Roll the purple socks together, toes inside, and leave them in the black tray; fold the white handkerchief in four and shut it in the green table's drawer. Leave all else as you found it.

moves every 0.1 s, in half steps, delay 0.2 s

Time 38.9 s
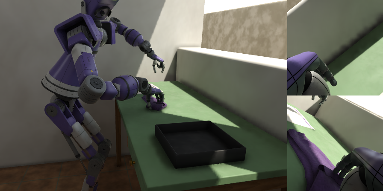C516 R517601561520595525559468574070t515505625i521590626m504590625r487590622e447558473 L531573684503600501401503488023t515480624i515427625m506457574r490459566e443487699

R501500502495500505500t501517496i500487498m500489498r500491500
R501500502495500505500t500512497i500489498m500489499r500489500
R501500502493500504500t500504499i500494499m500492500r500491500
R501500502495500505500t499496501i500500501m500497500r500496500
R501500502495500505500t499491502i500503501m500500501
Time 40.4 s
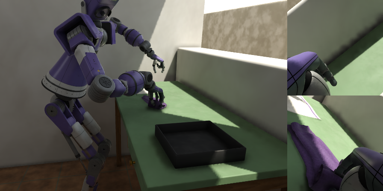C516 R518601562507599510562488578010t516540620i521563624m504569624r487568622e455558478 L531573684503600501401503488023t515480624i515427625m506457574r490459566e443487699

R502500500495500505500t501508498i500492499m500496500r500497500
R502500500495500505500i499492498
R502502500495500505500t501509497i499491498m500496499r500498500
R501502502495500505500t501511496i500491497m500495499r500497500
R501502502493500504500
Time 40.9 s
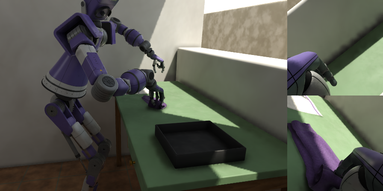C516 R518601562503600504562494578008t516541621i521562624m504565624r487563622e458558480 L531573684503600501401503488023t515480624i515427625m506457574r490459566e443487699

R501500502493500504500i500490497
Rm500496499
Rr500499500
Rt501512496i499490497m500496499
Rr500499500
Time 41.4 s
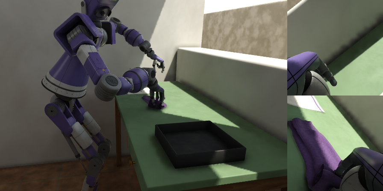C516 R518601563500600499562501578007t516541621i521561624m504564624r487560622e461558483 L531573684503600500401503488023t515480624i515427625m506457574r490459566e443487699

Rm500495499r500499500
Rt501513495i499489497r500498500
Rm501495498
Ri500488496m501495498
Rt501514495i500488496r500499500
R501492504m500495498e509492498
R505458522500498500500
R509434537496494501500r500499500
R510438540486484507500t501514494m500494498
R508464533477476511500
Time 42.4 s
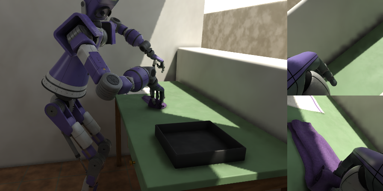C516 R519598564500600499562501578006t516541622i521561625m504562625r487558622e464556483 L531573684503600501401503488023t515480624i515427625m506457574r490459566e443487699

R506488524472472511500
R503504519473472510500i499487496
R504506517475472510500r500499500
R504506517475472510500t501515494
R505502520473472510500
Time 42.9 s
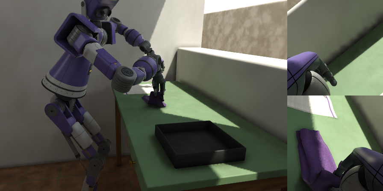C516 R520590571494598480545520587005t516541622i521561625m504561625r487557622e479550495 L531573684503600501401503488023t515480624i515427625m506457574r490459566e443487699

R503500519473472510500
R503500521472472511500
R503504521475474510500
R504506524473474510500
R505512522473480508500
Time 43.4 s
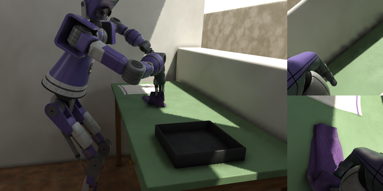C516 R521591575493590456520544587005t517540623i521560625m504561625r487556622e489544509 L531573684503600501401503488023t515480624i515427625m506457574r490459566e443487699

R504520524474490506500r500499500
R505526522477496502500
R504530524477498502500
R505530522479500501500e505486561
R502516517t500515494e507482537
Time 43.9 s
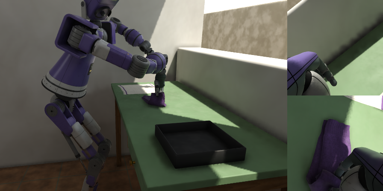C516 R522594580495577436505564577005t517540623i521560625m504560624r487555622e493541526 L531573684503600501401503488023t515480624i515427625m506457574r490459566e443487699

R502504509t500514494i500489496e507484514
R500498506t500508497i500492497m500497499r500502500
R500498506t499497500i500500499m500501500r500507500
R500498506500500500500t498490501i500505500m500504501r500509500
R500498506i500504500
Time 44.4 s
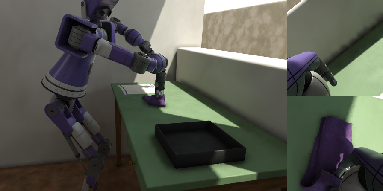C516 R523598583495570429505571570006t517539623i521560625m504560624r487556622e494537535 L531573684503600501401503488023t515480624i515427625m506457574r490459566e443487699

R500496506t498488501i500507501m500506501r500507500
R500494508t499494500i500503500m500503500r500504500
R502490509t500495500i500505500m500505500r500505500
R502480509
R501458504e513466497
